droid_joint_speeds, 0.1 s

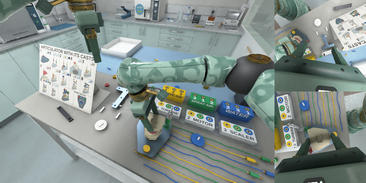R joints 98 9 -98 91 149 -135 -115, 399 -61 131, -17 -39 -91, -93 37 1, 69. L joints 115 24 -82 74 159 -142 -133, 515 145 348, -1 0 -100, 88 48 -1, 82. Torso joints 371. Base. Head 0 42. Camera 139 0 515, 74 0 -67, 0 -100 0

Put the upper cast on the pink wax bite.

[-0.10, 0.02, 0.00, 0.00, -0.11, 0.02, -0.02, 0.46, 0.00, -0.01, 0.00, -0.02, 0.00, 0.00, 0.00, 0.26, 0.000, 0.000, 0.000, 0.00, 0.00, 0.00]
